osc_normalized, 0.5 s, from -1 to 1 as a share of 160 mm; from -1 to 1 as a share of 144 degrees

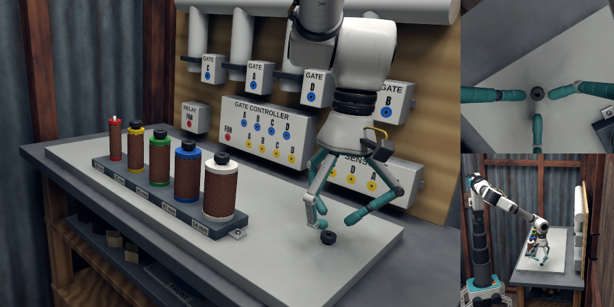R 333 -670 892, 0 0 -100, -5 100 0, 38, tips 0 -25 167, 22 12 168, -22 13 167. Base. Camera -221 -640 1196, 91 24 -32, 28 -96 7

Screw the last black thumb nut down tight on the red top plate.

[0.000, 0.003, -0.113, 0.000, 0.000, 0.000, 0.57, 0.000, 0.000, 0.000, 0.000, 0.000, 0.000, 0.000, 0.000, 0.000, 0.000, 0.000, 0.000]
